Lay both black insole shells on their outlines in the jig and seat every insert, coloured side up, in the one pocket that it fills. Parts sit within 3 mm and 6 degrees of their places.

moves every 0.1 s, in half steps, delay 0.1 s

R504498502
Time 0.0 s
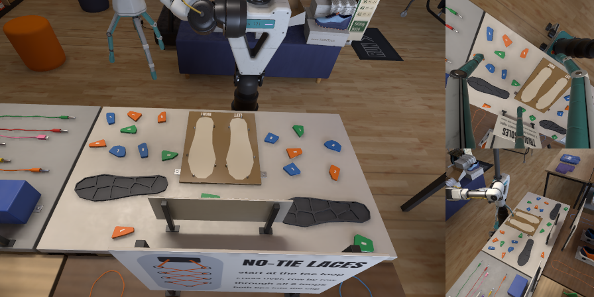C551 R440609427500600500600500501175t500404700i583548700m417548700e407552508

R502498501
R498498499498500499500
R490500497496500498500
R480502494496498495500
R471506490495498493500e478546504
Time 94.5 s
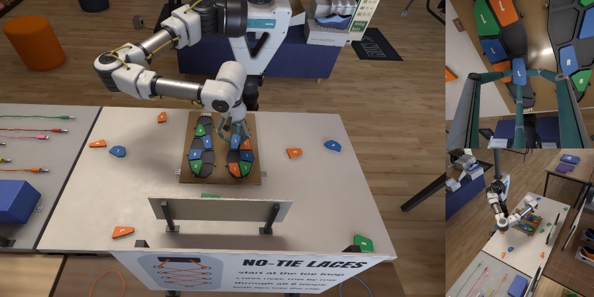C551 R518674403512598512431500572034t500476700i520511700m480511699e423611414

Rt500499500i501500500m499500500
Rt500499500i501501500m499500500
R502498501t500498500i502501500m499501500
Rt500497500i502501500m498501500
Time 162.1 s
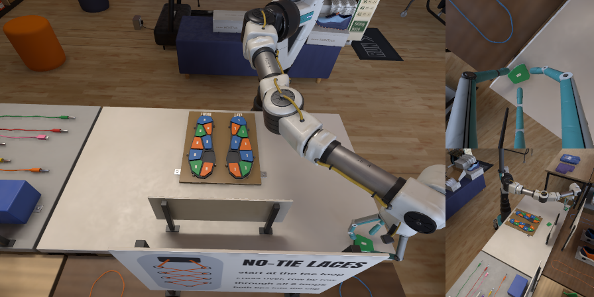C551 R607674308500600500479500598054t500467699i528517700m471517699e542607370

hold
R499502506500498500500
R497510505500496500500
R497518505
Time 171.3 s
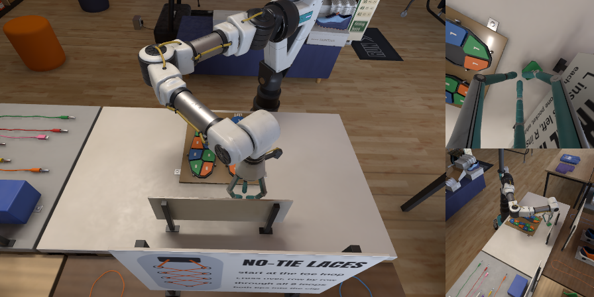C551 R522670340500600501495501400014t500486699i511506700m488507699e460598405

R508502493497490501500
hold
hold
hold
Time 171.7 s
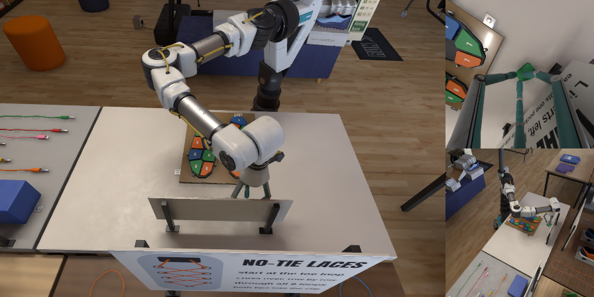C551 R524671338500600500502500400014t500486700i511506700m488507699e462599402

hold
hold
R498498504
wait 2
R500496504
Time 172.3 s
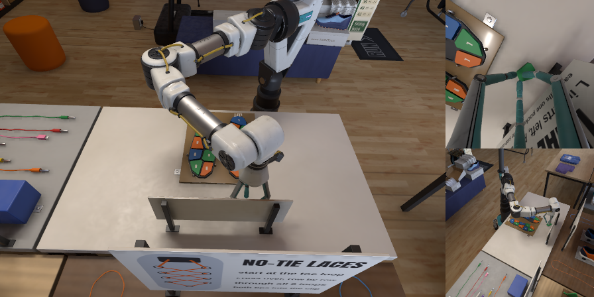C551 R523672338500600500501500400014t500486700i511506700m488507699e462599403

hold
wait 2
R501496503496500498500
R502498501494500499500
R503498499491500500500
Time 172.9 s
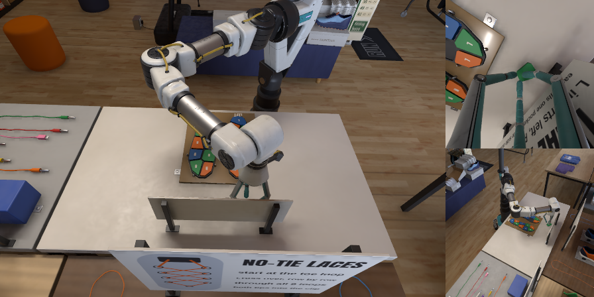C551 R523671338500600499501499400014t500486700i512506700m488507699e461599403

R505498496488500501500
R507500490487500500500
R508500484485500499500
R510502480487500500500
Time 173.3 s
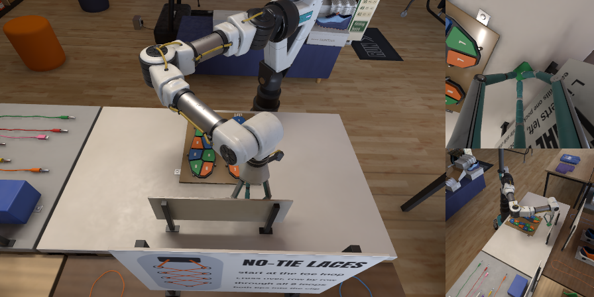C551 R524672336500600492501492400014t500486700i512506700m488507699e460599404

R509502478489500499500
R509500482
R506502488
R503510495
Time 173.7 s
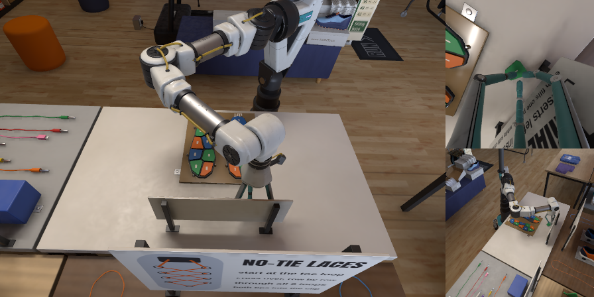C551 R526672331501599487501487401014t500486700i512506700m488507699e461599404

R502522501499500502500
R501522503
R501516503
R501506503
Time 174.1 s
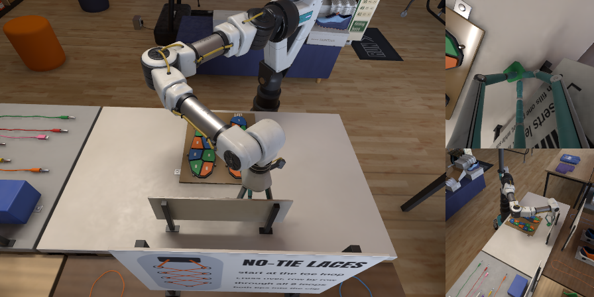C551 R526676331500599486501486401014t500486700i512506700m488507699e462599403

hold
R501502503
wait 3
R501500503
R501498503
Rt500498501
R503498504
R507498508
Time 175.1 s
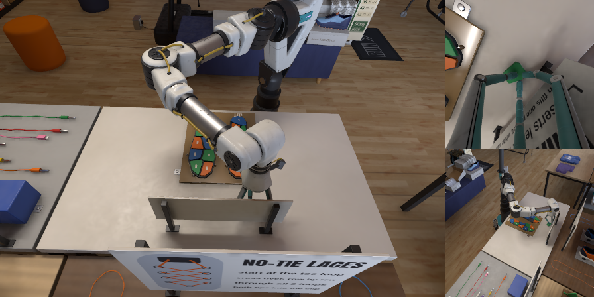C551 R526677331500599486501486401014t500487699i512506700m488507699e462599403

R511498513
R514498516
R511498514
R506498510t500497501
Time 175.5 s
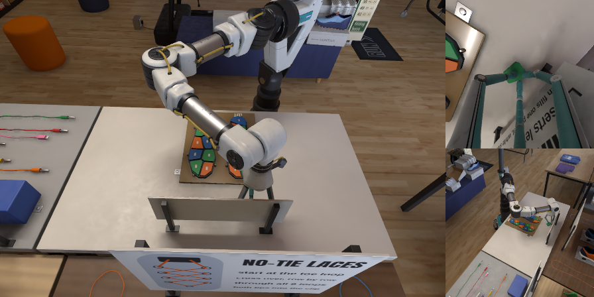C551 R527677332500599486501486401014t500487699i512506700m488507699e462599403

hold
hold
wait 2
R501490503
R501482503500502500500
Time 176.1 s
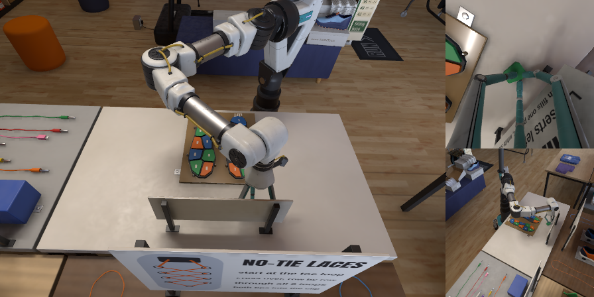C551 R528676333500599486501486401014t500487700i512506700m488507699e462599403

R501476503503502499500t500499500
R502476501507500499500t500501499
R501480498512500499500t500502499
R501486498515500501500
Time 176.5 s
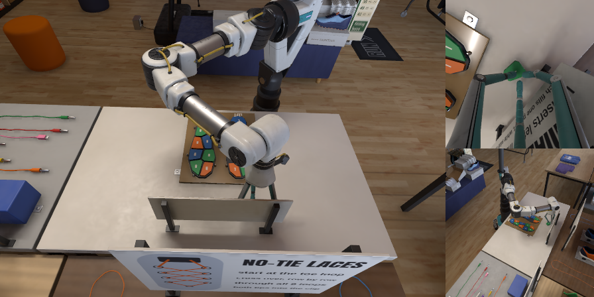C551 R528673333500599489501489401015t500485700i512506700m488507699e462599402

R500490500515500501500
R502494501513500500500
R502498501
R501500503504500500500
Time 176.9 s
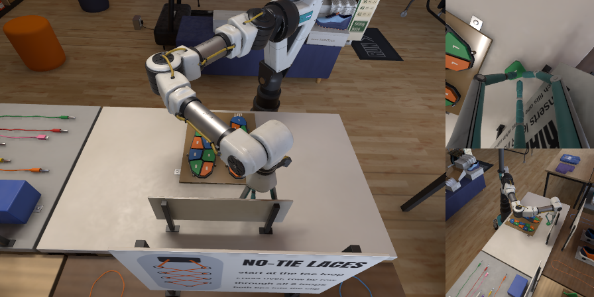C551 R528672333500600498501498400014t500486699i512506700m488507699e465601399

R501500503
R499500502502500501500
hold
hold
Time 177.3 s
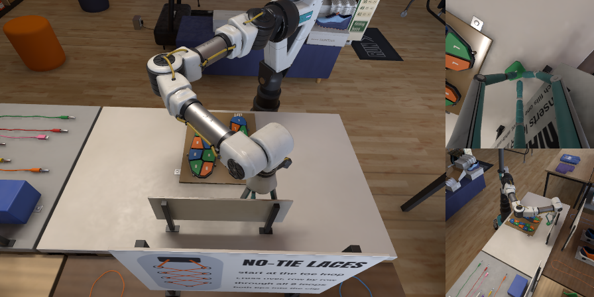C551 R528673333500600500501500400014t500486699i512506700m488507699e466601398

hold
R501498507t500497500i503502500m497502500
R502500510t500491500i508505500m493504500
R502504514t500487500i512507500m488507500
R503506517t500484500i514508500m486508500
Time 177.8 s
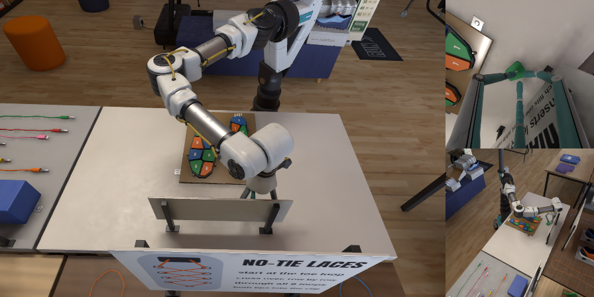C551 R528673334500600500501500400022t500482699i515508700m485509699e466601398

R503508515
R503508513500498500500
R501508507
R500506504
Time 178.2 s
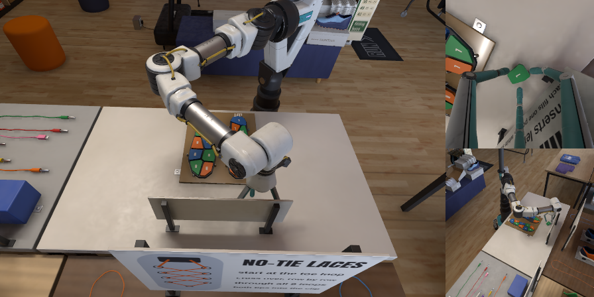C551 R528675336500600500501500400054t500466699i529516700m471516699e465601399

hold
hold
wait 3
R501498503
R501508503
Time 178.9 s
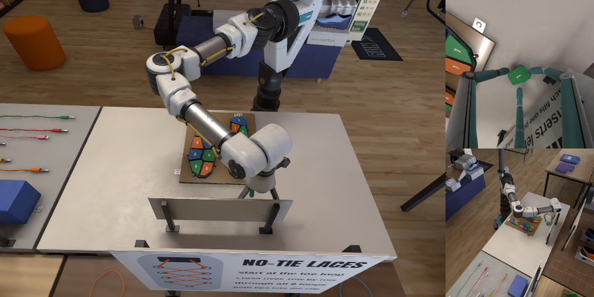C551 R528676336500600500502500400054t500466699i529516700m471517699e465601399

R501518503
R501518503
R501512503t500503500i497499500m502499500
Rt500505500i495497500m504498500
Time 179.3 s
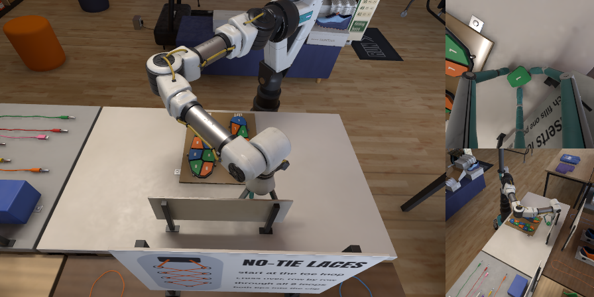C551 R528679336500600500502500400054t500466699i529516700m471517699e465601399

Rt500505500
Rt500505500i495497500m504498500
Rt500505500i495497500m504498500
Rt500499500i499500500m504498500
Rt500503499i495497498m505497499
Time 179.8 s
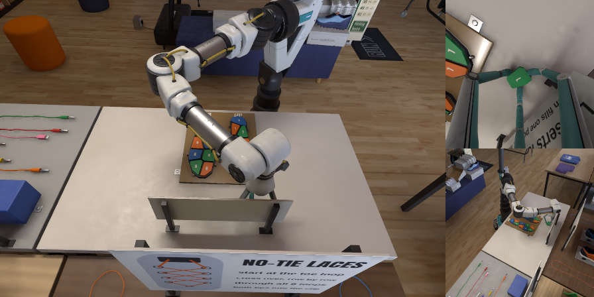C551 R528679336500600500502500400043t500473700i523513700m475515700e465601399

Rt500504499i494497498
R501494503t500505499
R501478503
R500460504498502499500
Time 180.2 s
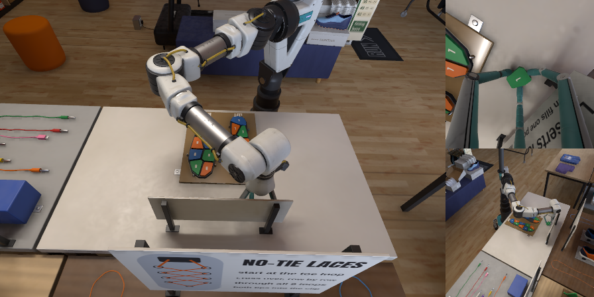C551 R528679336500600500502500400042t500473699i523513699m476514700e465601399

R496448516496510498500m505497498
R493448532495520497500
R483462559492540494500
R476480587489556490500
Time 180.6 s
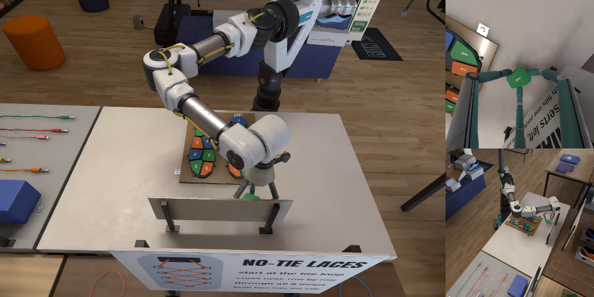C551 R528671339501600498494498400042t500473699i523513699m476514699e463600402

R467492613487568486500e425460612
R465496630488572485500e419456636
R463498638489574481500e428458650
R463498638490574479500e438460659
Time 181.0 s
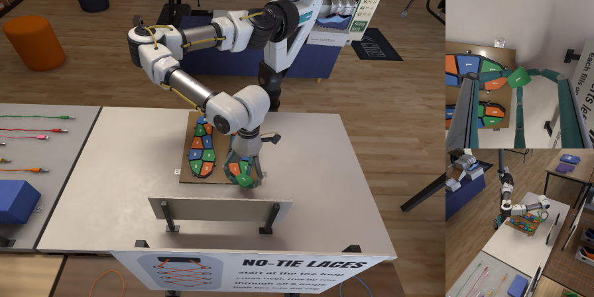C551 R522670358506599487453492412042t500473699i523513699m476514699e450593420

R466500628495574479500e454466652
R472502612500570482500e468474632
R480504582503556486500i496496499e482484596
R488504554505538491500
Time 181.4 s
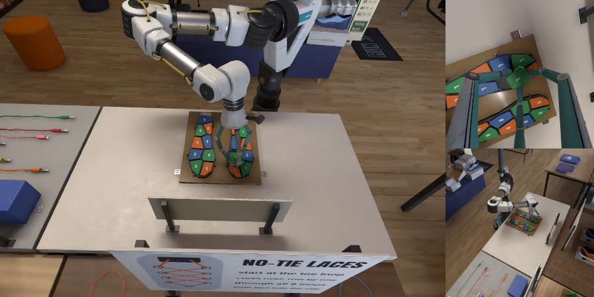C551 R516670379510597480419496441042t500473699i523513699m476514699e441586447

R493500528503520495500
R498500513
R501498503
hold
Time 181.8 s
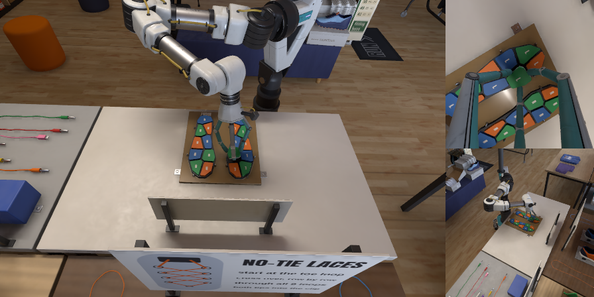C551 R515671384511597480412500452042t500473699i523513700m476514699e440585455

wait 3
R502498501
Ri495498499m504496499
hold
hold
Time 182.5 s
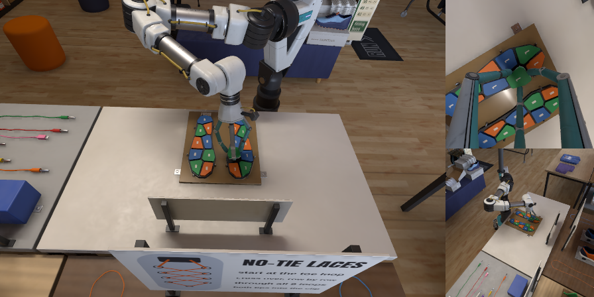C551 R515671384511597480412500452042t500473699i523513700m476514699e440585455

R502502501500502500500
R501508498500504500500
R501512498
R502512501
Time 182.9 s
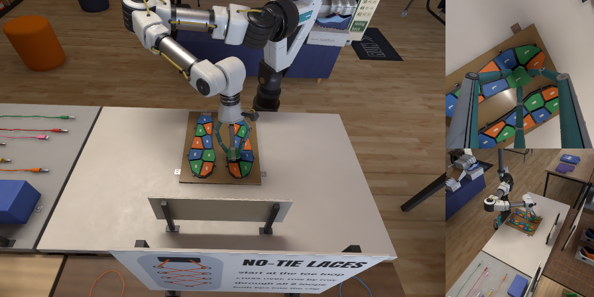C551 R515672384511597480412500453042t500473699i522513700m476514699e440585454

R501508503
R502504505
R499502506
R499500506t500503499i497497499m504498499
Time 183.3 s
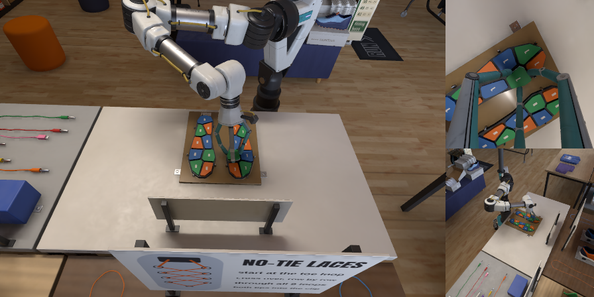C551 R515674383510597480411500453042t500473699i522513700m476514699e440585454

Rt500501500i499499500m501499500
Rt500499500i500501500m499500500
Rt500498500i501501500m499500500
Rt500498500i502501500m498501500
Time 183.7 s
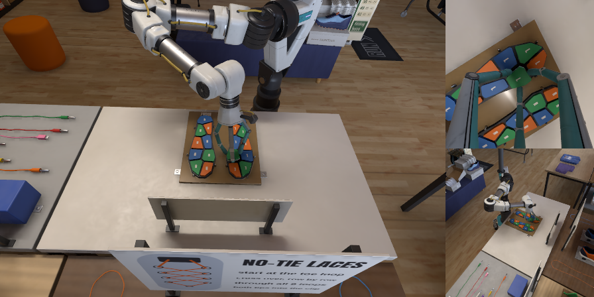C551 R514674384510597480412500453043t500473699i523514700m475514699e440585454

Rt500497500i502501500m498501500
Rt500496500i502501500m498501500
Rm499500500
R503496504502500501500t500497501m500499500
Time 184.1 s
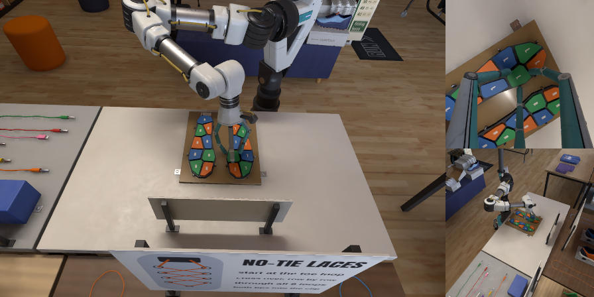C551 R514674384510597480411500453048t500471699i525515700m473516699e440585454

R502488501507500504500t500497501m501500500
R503478499512502506500
R492470498517512506500t500499500i502501500
R475468501520526506500t500501500
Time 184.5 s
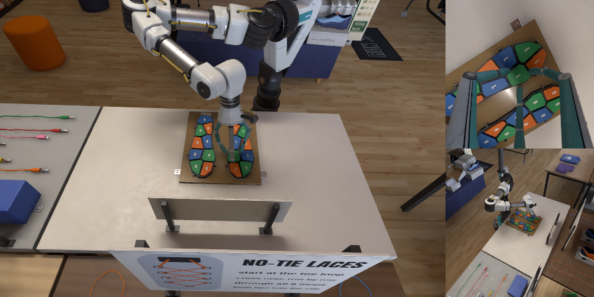C551 R514672384509598483411500454050t500467700i526515700m473515699e440584452

R444476505518548505500m499500500e500490513
R415488508516568504500e498486539
R386496511516584504500e495480563
R369498514514590503500e497476571
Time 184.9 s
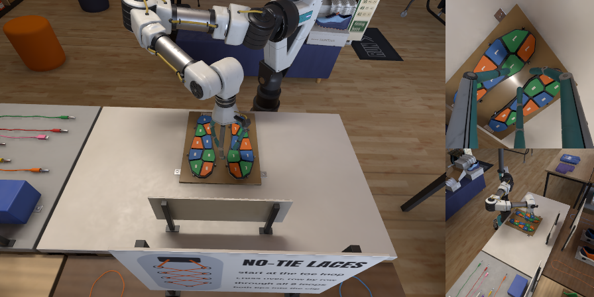C551 R505669385503600493402502478051t500468700i528516700m473515699e440582452

R369498514510592503500e500476570
R383496514505586503500e502482562
R412496509502570501500
R443498507502548501500
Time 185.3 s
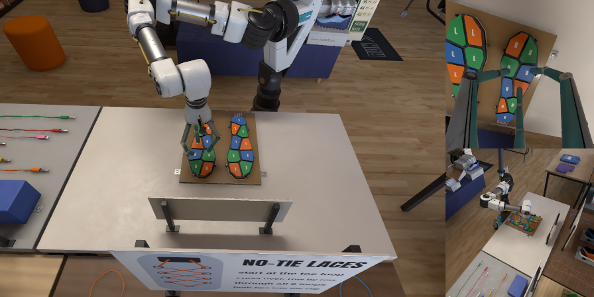C551 R482669387500600500406500533051t500468700i528516700m472515699e440578465

R471498503499526502500
hold
hold
hold
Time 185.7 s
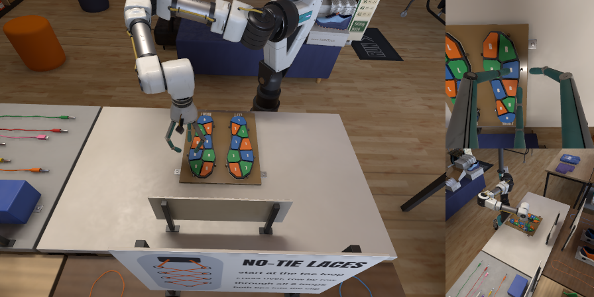C551 R474669388500600500415500553051t500468700i528516700m472515699e441577469

hold
R494498504
R480498503
R456498507
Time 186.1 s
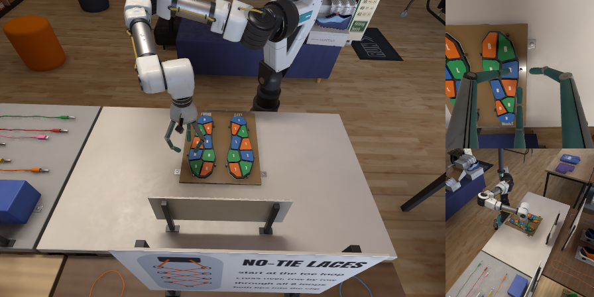C551 R474669388500600500415500553051t500468700i528516700m472515699e441577470

R436498507
R423498510
R423496510e499512524
R437498508
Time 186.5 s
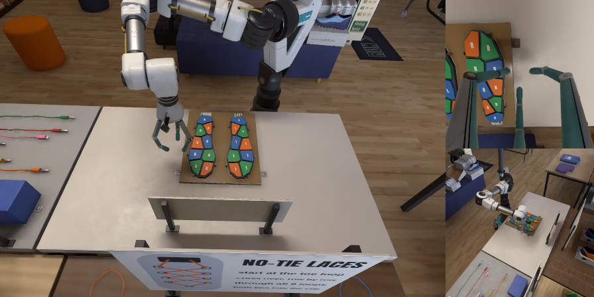C551 R462669389500600500415500553051t500468700i528516700m472515699e441577474

R459498506
R480498503
hold
hold
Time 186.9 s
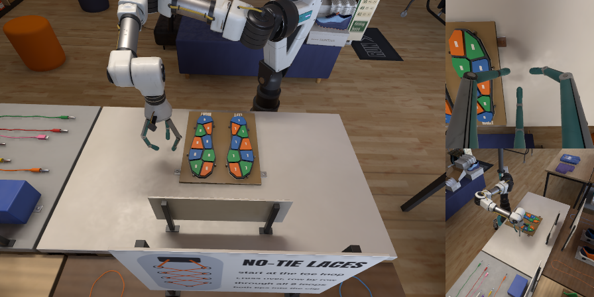C551 R455669390500600500415500553051t500468700i528516700m472515699e441578478

hold
R502498501
R502496501t500497500i502501500m498502500
R502488501t500492500i507504500m493504500
R502476501t500487500i511506500m489507500
R502460501
R502444501
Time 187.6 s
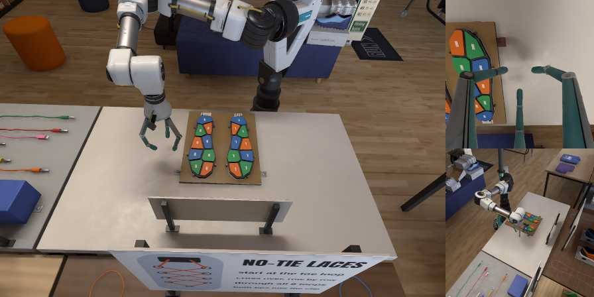C551 R455667390500600500415500553067t500460700i534520700m466520699e441577478

R502430501
R503422499e505484498
R502420501e505484496
R502422501e505484496
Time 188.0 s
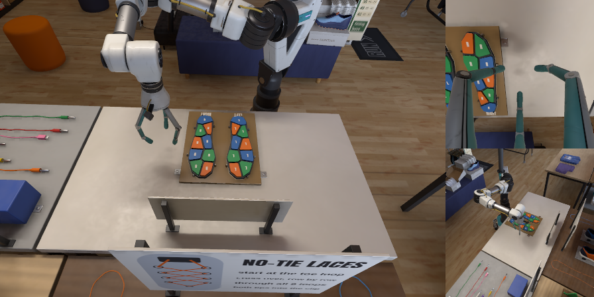C551 R454656390500600499415500553077t500455700i539522700m461523699e442573479

R502430501e505482494
R504442502e505486491
R502462501
R502478501
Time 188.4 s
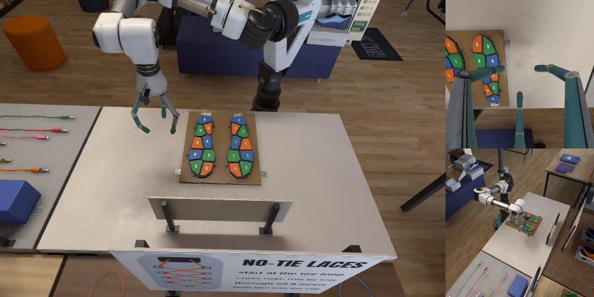C551 R455644390500600499415500553077t500455700i539522700m461523699e444570480

hold
hold
hold
hold
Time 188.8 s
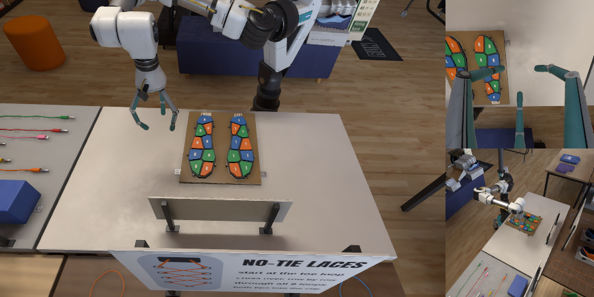C551 R454641390500600500415500553077t500455700i539522700m461523699e444569480

hold
hold
hold
hold
